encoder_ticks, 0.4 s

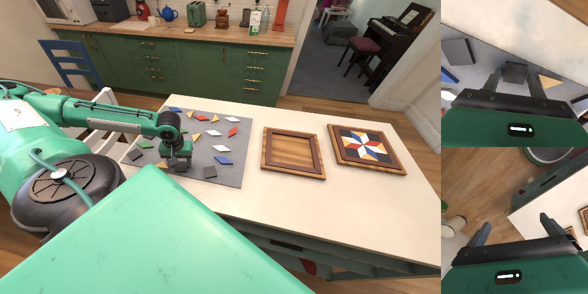R joints -7 119 13 111 119 -84 25, 458 -459 309, 0 0 -100, 0 100 0, 110. L joints 83 94 -107 139 72 -74 85, 316 403 30, 0 0 -100, -61 79 0, 59. Torso joints 641. Base. Head 38 49. Camera 115 47 579, 52 40 -76, 61 -79 0
1971,3404,2193,3311,3400,1091,2328,110,2992,3120,829,3627,2867,1208,3014,59,641,0,0,2048,2475,2609

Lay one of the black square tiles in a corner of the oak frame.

1971,3404,2193,3312,3400,1091,2328,110,2990,3117,828,3625,2865,1211,3016,19,641,0,0,2048,2474,2609
